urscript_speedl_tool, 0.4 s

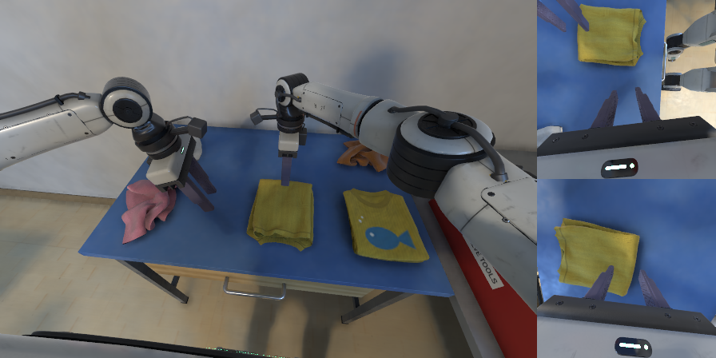R 54 468 432, 0 100 -5, 10 5 99, 59. L -146 406 295, 26 97 1, 7 0 -100, 42. Base. Head 6 49. Camera 1317, 0 75 66, 100 0 0

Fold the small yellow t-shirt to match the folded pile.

speedl(in_tool([0.000, 0.001, 0.020, 0.02, 0.00, 0.00]), a=5) # right
rq_move(138) # right
speedl(in_tool([0.000, 0.000, 0.000, 0.00, 0.00, 0.00]), a=5) # left
rq_move(172) # left
set_base([-0.001, 0.000, 0.000])
set_head([0.00, 0.00])
